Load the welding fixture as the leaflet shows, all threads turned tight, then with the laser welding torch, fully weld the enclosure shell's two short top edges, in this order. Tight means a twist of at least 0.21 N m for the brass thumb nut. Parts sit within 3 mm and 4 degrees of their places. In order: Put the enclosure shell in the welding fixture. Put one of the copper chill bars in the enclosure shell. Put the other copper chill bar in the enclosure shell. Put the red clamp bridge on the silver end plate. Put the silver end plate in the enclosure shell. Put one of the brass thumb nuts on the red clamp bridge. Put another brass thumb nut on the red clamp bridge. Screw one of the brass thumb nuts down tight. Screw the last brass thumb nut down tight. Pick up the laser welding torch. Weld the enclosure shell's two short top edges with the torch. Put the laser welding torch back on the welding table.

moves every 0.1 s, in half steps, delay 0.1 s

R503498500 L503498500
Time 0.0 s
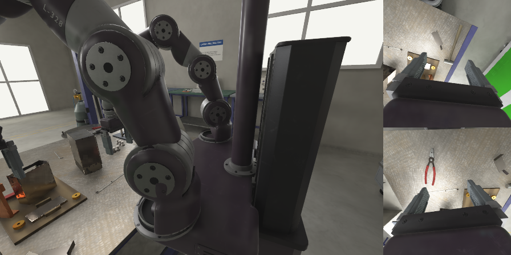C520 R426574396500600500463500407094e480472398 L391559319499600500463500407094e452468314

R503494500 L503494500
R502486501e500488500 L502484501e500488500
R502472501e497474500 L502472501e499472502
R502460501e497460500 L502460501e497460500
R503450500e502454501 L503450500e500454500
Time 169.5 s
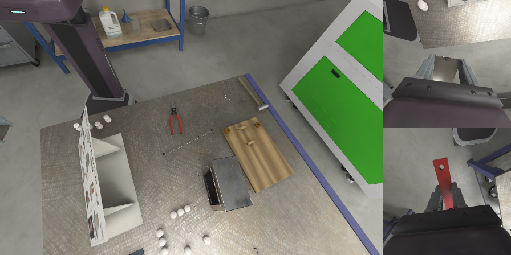C563 R269637347500600500600500509025e275511364 L352638302501600500509500400058e368531349

B524472528
B518479521
B512486514
B506493507
B503495505
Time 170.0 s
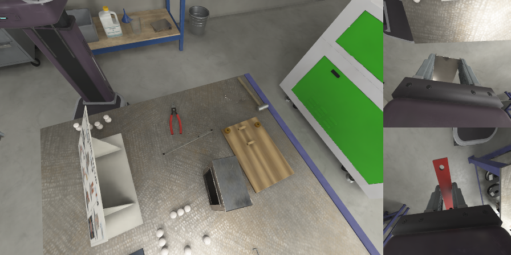C563 R265637333500600500599500516025e270511350 L351638294500600500516500401058e364530342

B503491508
B506483515
B509474522
B513466529
B516458536
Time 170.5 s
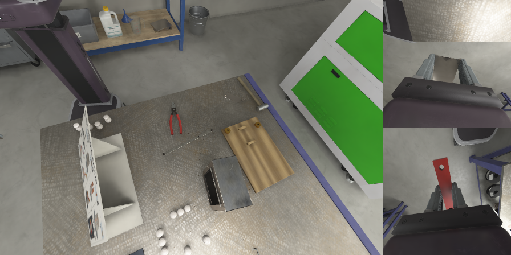C563 R262637325500600500598500522025e265512342 L350638291500600500522500403058e359531340

B518452542
B520446547
B523442551
B525438554
B526435557
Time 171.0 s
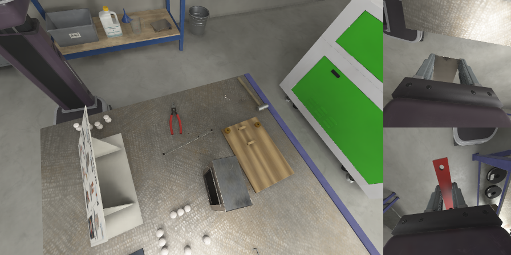C563 R253637301500600500592500538025e253512317 L345638282500600500539500408058e346531331

B527432559
B528431561
B528432560
B527432559
B526434557
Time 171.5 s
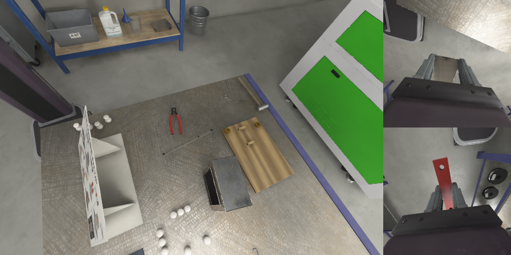C563 R248637268500600500582500557025e245512285 L342638270500600500557500418058e332531318

B525437555
B523442552
B521447547
B519452542
B516458536
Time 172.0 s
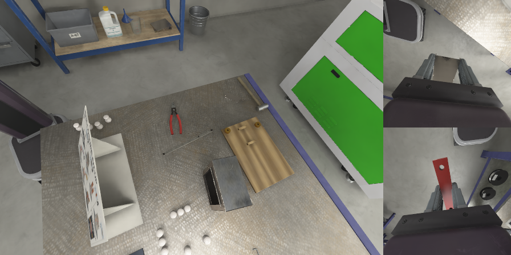C563 R250637240500600500571500571025e244511257 L342638259500600500571500430058e324531305

B513466530
B509473523
B506481516
B503490509
B503496504
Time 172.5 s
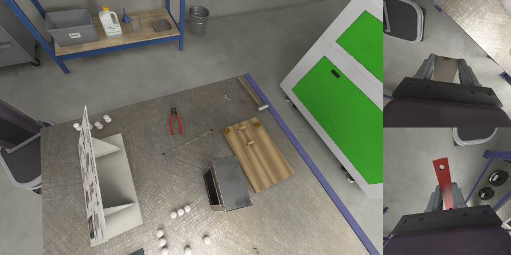C563 R252637229500600500565500576025e244511245 L342638254500600500576500436058e321530299

B505496503
B509492506
B515487511
B521481515
B526477519
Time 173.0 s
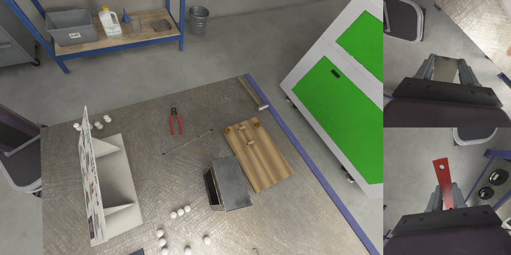C563 R256636222500600500563500578025e248512236 L346638250500600500578500438058e322531293

B530473523
B535469526
B539465529
B543462532
B547459535
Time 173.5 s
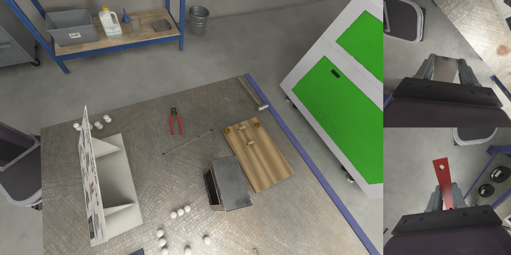C563 R267637201500600500556500583025e257512218 L354638237500600500583500445058e327531280

B550457537
B552455539
B554453541
B556451542
B557451542
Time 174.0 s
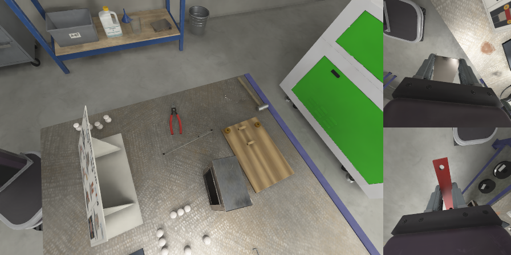C563 R293637168500600500542500591025e281512180 L373638217500600500591500458058e340531253

B558450542
B558450543
B557451543
B556452541
B554453540
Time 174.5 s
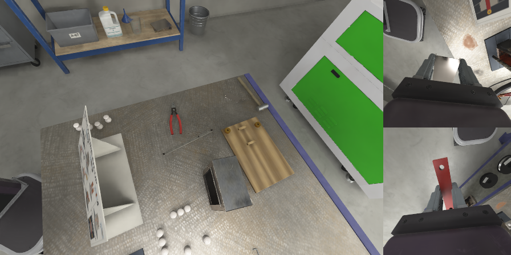C563 R323637138500600500528500596025e310512149 L395638199500600500596500473058e357531230

B552455539
B549457537
B546460534
B543463531
B539466528
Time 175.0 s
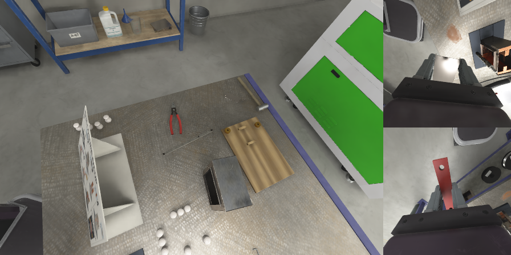C563 R352637117500600500515500599025e337511127 L415638187500600500599500485058e373531213

B534469526
B529473523
B525478519
B520483514
B514487511
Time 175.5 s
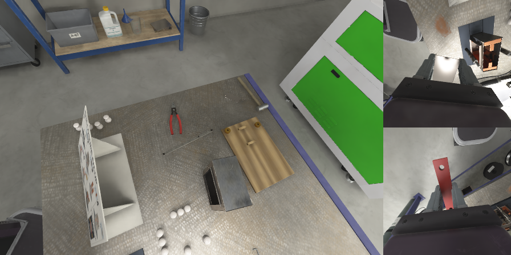C563 R370637106500600500508500600025e355511115 L428638180500600501600500493058e384530204

B509492507
B504496504
B505494507
B510485519
B519474533
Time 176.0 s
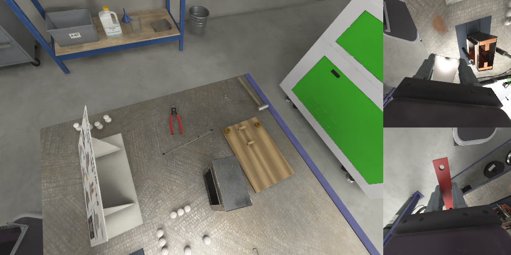C563 R374636105500600500505500600025e358511113 L431637181500600500600500495058e386530202

B526464545
B533456555
B537451562
B540448567
B540448568
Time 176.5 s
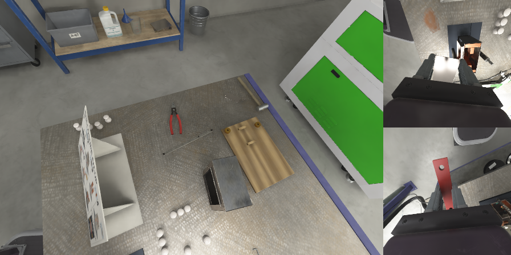C563 R406637097500600500484500599025e390512101 L446638182500600500599500516058e398531195

B538450565
B535455558
B530461549
B522470538
B514480525
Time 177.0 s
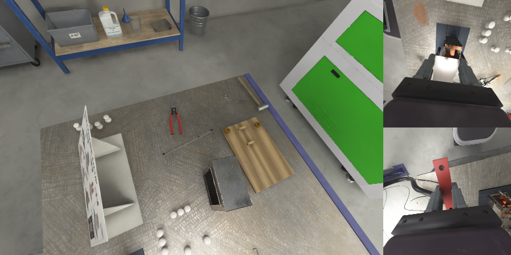C563 R437637096499600500465500594025e419511097 L459638188500600500594500535058e409531191

B506492511
hold
hold
hold
hold
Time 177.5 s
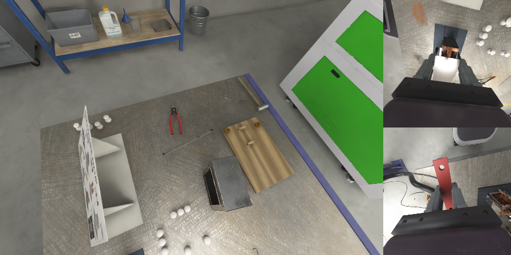C563 R439636097500600500463500593025e422511097 L459637189500600500593500537058e410531190

hold
hold
hold
hold
L500504504
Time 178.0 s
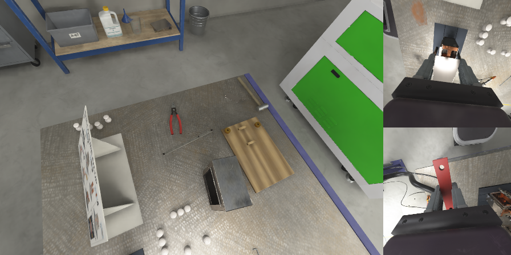C563 R439637097500600500463500593025e422511097 L459638189500600500593500537058e410531190

L504512504
L506524506498498498500
L503534508
L502540506500500496500
L498540504500500496500
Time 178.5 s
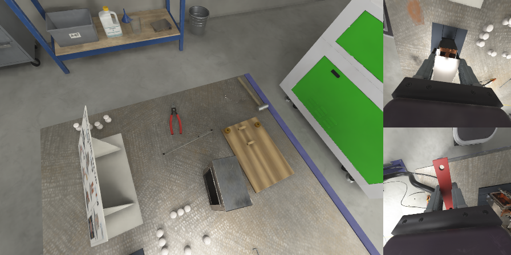C563 R439637097500600500463500593025e422512097 L461645190501600500593499538058e412537191

L498530502500500496500
L498516502
L496506502500500498500
hold
hold
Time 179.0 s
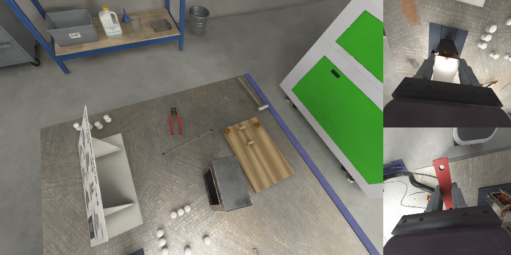C563 R439637097500600500463500593025e422511097 L461650190503600500593497538058e412540191

hold
L498498500
hold
hold
hold
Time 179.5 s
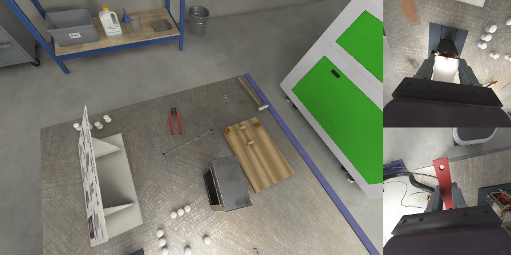C563 R439637097500600500463500593025e422512097 L461650190503600500593498538058e412540191

L498500502
L496502502
L496506502
L496508502
L496510502
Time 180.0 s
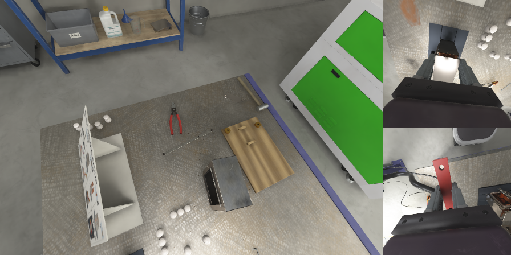C563 R439637097500600500463500593025e422512097 L460651190502600500593498538058e413541191

L496510502498500498500
L498510502
L498506502
L500504502
L500504502500500502500
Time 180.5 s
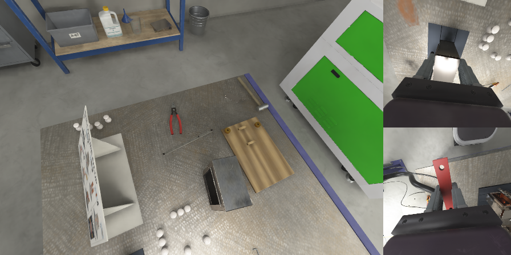C563 R439637097500600500463500593025e422512097 L461654191503600500593497538058e413543192

L500502502500500504500
L498502502500500504500
L498502500500500504500
hold
L498500498
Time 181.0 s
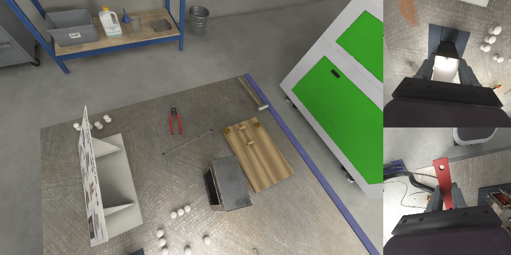C563 R439637097500600500463500593025e422511097 L461655191499600500593501538058e414546192

L500502496498500500500
hold
hold
L498500500498500498500
hold
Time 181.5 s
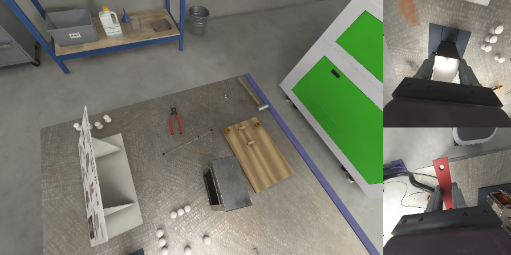C563 R439637097500600500463500593025e422512097 L461656190500600499593501537058e414547192

hold
L498500500498500500510
L498500500498500500507
hold
hold
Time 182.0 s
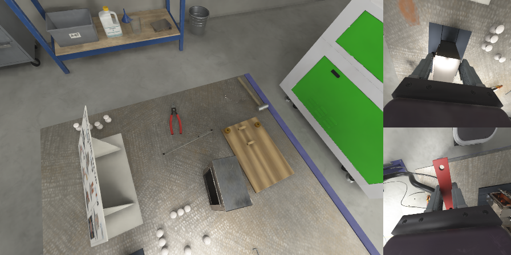C563 R439637097500600500463500593025e422512097 L461656190500600498593501537068e414547192

L498496500
L498490500
R500498504 L498478500
R501498512 L498462502
R504498526 L494448504
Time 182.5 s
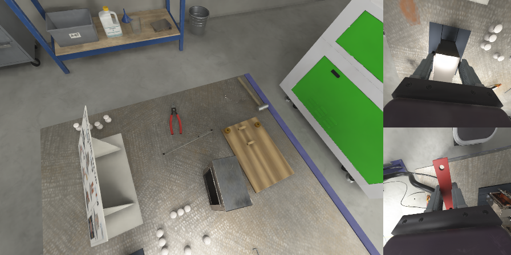C563 R440637097500600500463500593025e422512097 L461653190500600498593501537065e414545192

R511500549 L485442511
R517502569 L473446520
R522502590502500498500 L452458535
R525502604 L433472548
R527502610504498498500 L420486557
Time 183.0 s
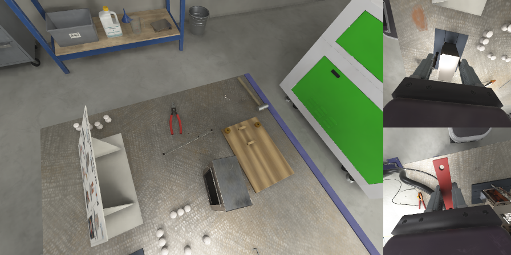C563 R445638116500600500464500593025e424514112 L452640197501600498593500537065e408528196

R529502610 L412494562
R529502608 L407496566
R529504608 L405496566
R529504608504500498500 L405496566
R529502608 L407498566
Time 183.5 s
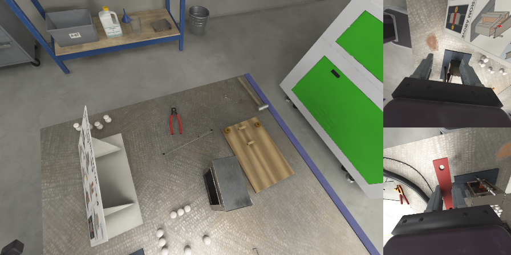C563 R452639144500600501463499593025e424520129 L430639214501600498593500537065e399519207

R529502608 L407498566
R529504608504500500500 L408498564
R529504608 L408496564
R527502604504498498500 L410496562
R526502594 L418496557
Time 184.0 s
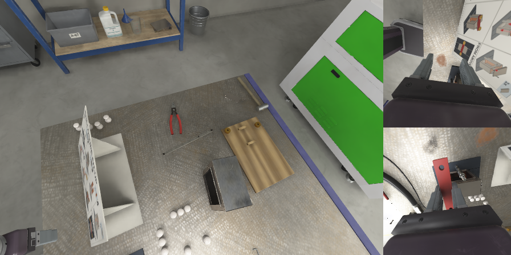C563 R459641172500600502462498593025e423530144 L407638231501600498593500537065e387514221

R521502580504500498500 L431498545
R516500555 L452498531
R510500533 L469498518
R505498512 L485498507
hold
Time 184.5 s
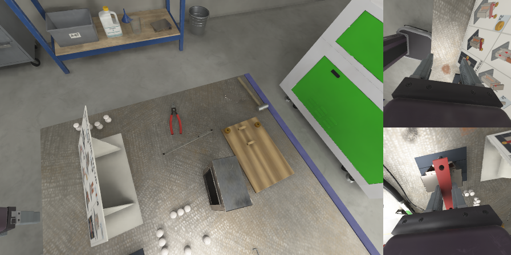C563 R463642185500600504462497593025e423538149 L396638239500600498593501538065e381513228

hold
hold
hold
hold
L498498498
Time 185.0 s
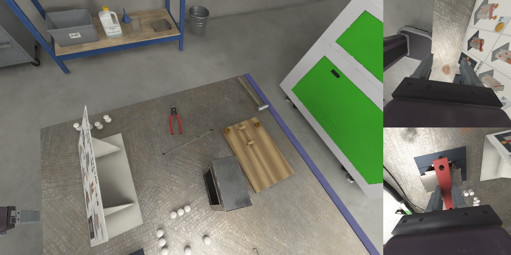C563 R463641185501600504462497593025e423538149 L396638239500600498593501538065e381513228

hold
hold
hold
hold
L498498496
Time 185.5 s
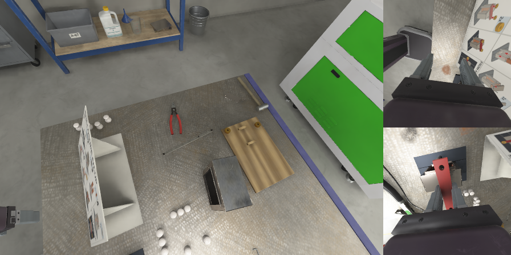C563 R463641185501600504462497593025e423538149 L396638239500600498593501537065e381513228

R500498496
L498498496
hold
hold
hold
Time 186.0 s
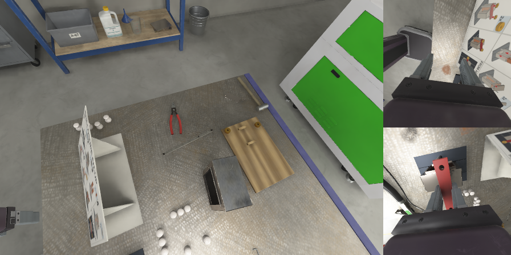C563 R463642185501600504462497593025e423538149 L396638238500600499593501537065e381513228

R500498496
R501500490
R501502488
R501504488498500498500
R501506488
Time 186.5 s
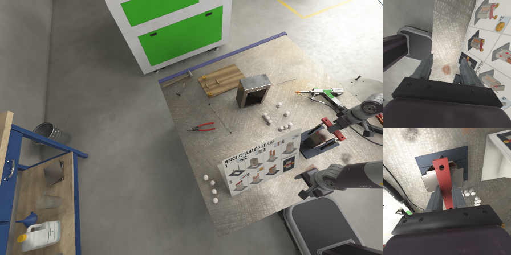C563 R658709336496600501407497463025e693604295 L602705269501600500464501593065e613580254

R512506501
R510506501
R508508500
R504508500
R502508498
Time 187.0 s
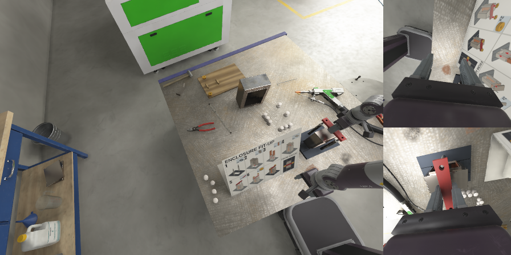C563 R660711336497600501407498463025e693605296 L602705269501600500464501593065e613580254

R502508498
R502510498
R502510498
R502508498
R504508498
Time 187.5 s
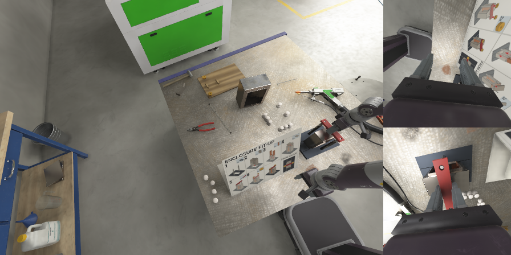C563 R660714336497600502407498463025e693608296 L602705269501600500464501593065e613580254

R502510498
R502510498
R502508500
R502508500
R502510498
